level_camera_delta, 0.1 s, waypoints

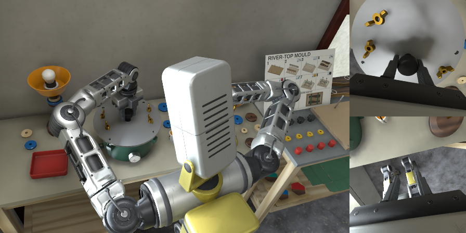R 202 795 689, 0 100 0, 95 0 31, 38. L -97 823 803, 0 100 0, 73 0 68, 41. Base. Camera 1769, 8 71 70, 99 -11 0

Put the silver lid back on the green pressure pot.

R500500500500500500500 L499515500500500499490 B500500500
